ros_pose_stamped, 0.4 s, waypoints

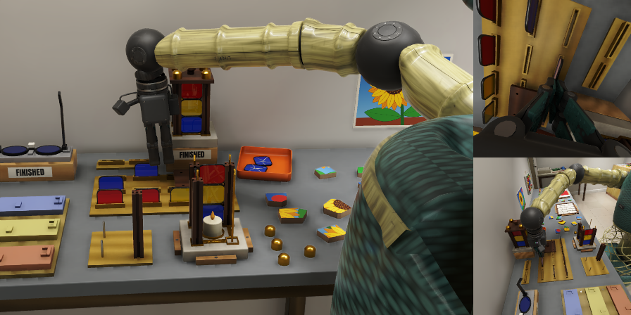R 826 299 861, 0 -10 -99, 100 -4 0, 3. Base. Camera -481 383 1426, 90 -17 -40, -17 -98 3
pose: {position: {x: 0.8265, y: 0.2989, z: 0.8607}, orientation: {x: 0.721, y: 0.691, z: -0.037, w: 0.037}}
gripper: {position: 0.0027}
base: {forward: 0.0000, left: 0.0000, turn_left: 0.000}

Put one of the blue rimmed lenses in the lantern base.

pose: {position: {x: 0.8070, y: 0.2918, z: 0.9251}, orientation: {x: 0.758, y: 0.650, z: -0.038, w: 0.035}}
gripper: {position: 0.0000}
